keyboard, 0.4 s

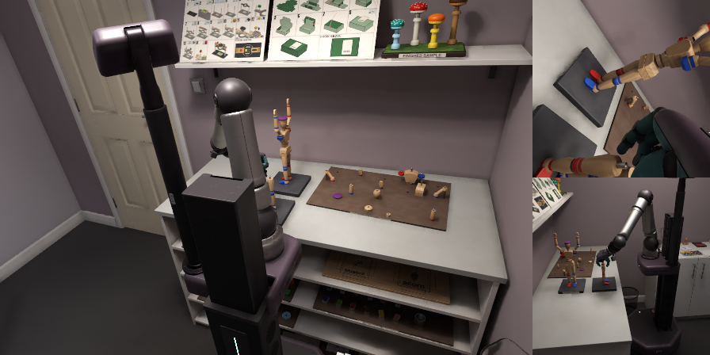R -91 686 1202, 35 91 -22, 55 -2 83, 20, tips 14 22 125, 15 71 125, 6 43 73, -10 41 62, -22 40 57. Base. Camera 859, -5 50 87, 99 10 0

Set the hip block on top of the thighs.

> d57 r34 s7 i4 e8 j4 z4 thumb 0 -4 0 index 0 5 -1 middle 0 0 1 ring 0 0 3 little 0 0 1
